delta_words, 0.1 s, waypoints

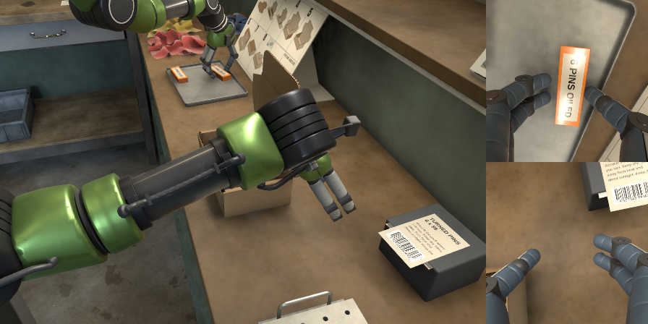R 139 431 498, 46 86 20, 28 7 -96, 60, tips 0 -39 145, 12 37 146, -12 38 146. L -78 530 1196, -11 99 10, 84 4 54, 36, tips 0 27 145, 12 -26 147, -12 -26 147. Base. Camera 554, 0 60 80, 100 0 0

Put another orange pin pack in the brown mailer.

R right 1 tipaway 0 open 1t500500500i500500500m500501500 L up 1 close 1t500500500i500502500m500502500 B500500500
